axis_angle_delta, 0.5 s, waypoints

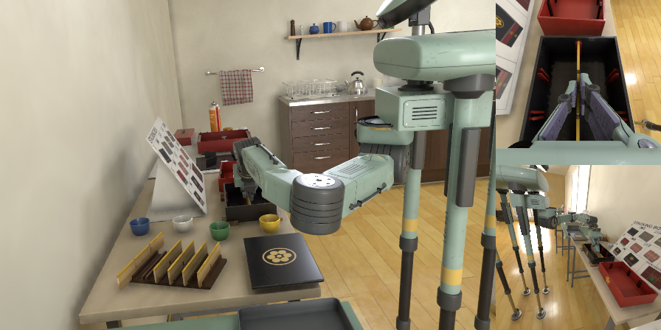R 592 -202 851, 9 -68 -73, -99 -13 0, 5. Base. Camera 506 981 1290, 6 -96 -28, -100 -5 -7

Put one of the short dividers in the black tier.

position: 0.0 0.0 0.4; rotation: 0.96 -0.18 0.20 0.1; gripper: 1.6
base: 0.0 0.0 0.0
